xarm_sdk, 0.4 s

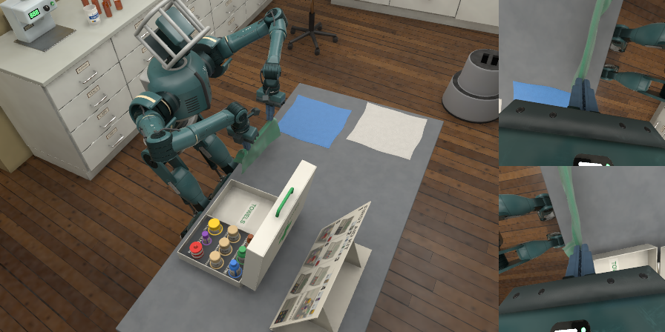R 390 -96 175, 1 19 -98, 100 -3 0, 2. L 394 95 174, 1 -18 -98, -100 2 -1, 2. Base. Camera 1033 -1070 1343, -37 56 -74, 88 48 -8
right.set_servo_cartesian([390.4, -96.4, 175.0, 179.9, -10.9, 88.3])
right.set_gripper_position(15)
left.set_servo_cartesian([394.3, 94.5, 173.5, -179.4, -10.3, -91.4])
left.set_gripper_position(16)
base.move(0.0, 0.0, 0.0)

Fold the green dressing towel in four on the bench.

right.set_servo_cartesian([387.9, -97.2, 179.9, 180.0, -10.7, 88.3])
right.set_gripper_position(11)
left.set_servo_cartesian([393.0, 95.4, 178.2, -179.6, -10.0, -91.3])
left.set_gripper_position(19)
